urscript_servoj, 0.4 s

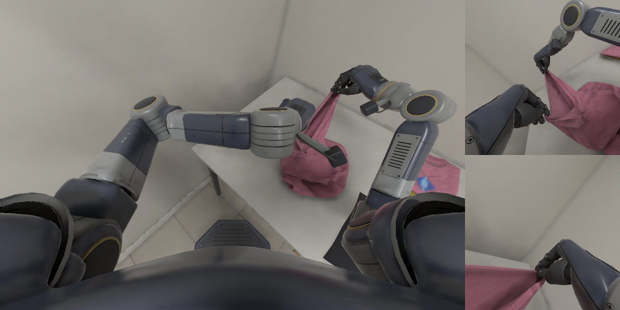R joints 65 42 -36 102 63 -67 -23, 555 -354 1063, 55 16 -82, 79 22 58, 0, tips 13 43 125, 21 49 125, 6 52 126, -12 47 122, -28 49 109. L joints -7 78 -73 108 29 -89 66, 382 -180 1063, 27 -20 -94, -76 56 -34, 0, tips 14 -61 119, 23 -50 126, 5 -41 122, -12 -47 122, -28 -49 109. Torso joints 566. Base. Head 0 60. Camera 101 -1 1410, 50 0 -87, 0 -100 0
servoj([1.1369, 0.7264, -0.6202, 1.7791, 1.0954, -1.1622, -0.3993]) # right
rq_move(255) # right
set_thumb([0.013, 0.043, 0.125]) # right
set_index([0.021, 0.049, 0.125]) # right
set_middle([0.006, 0.052, 0.126]) # right
set_ring([-0.012, 0.047, 0.122]) # right
set_little([-0.028, 0.049, 0.109]) # right
servoj([-0.1284, 1.3585, -1.2730, 1.8871, 0.5065, -1.5615, 1.1505]) # left
rq_move(255) # left
set_thumb([0.014, -0.061, 0.119]) # left
set_index([0.023, -0.050, 0.126]) # left
set_middle([0.005, -0.041, 0.122]) # left
set_ring([-0.012, -0.047, 0.122]) # left
set_little([-0.028, -0.049, 0.109]) # left
set_torso([0.566])
set_base([0.000, 0.000, 0.0000])
set_head([-0.0014, 1.0483])

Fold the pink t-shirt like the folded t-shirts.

servoj([1.1409, 0.7257, -0.6179, 1.7796, 1.1005, -1.1665, -0.4042]) # right
set_thumb([0.020, 0.080, 0.105]) # right
set_index([0.019, 0.030, 0.115]) # right
set_middle([0.004, 0.040, 0.119]) # right
set_little([-0.028, 0.050, 0.109]) # right
servoj([-0.1303, 1.3578, -1.2776, 1.8890, 0.5013, -1.5565, 1.1476]) # left
set_thumb([0.019, -0.081, 0.107]) # left
set_index([0.019, -0.031, 0.116]) # left
set_middle([0.005, -0.037, 0.120]) # left
set_base([0.001, 0.000, 0.0022])
set_head([-0.0003, 1.0463])
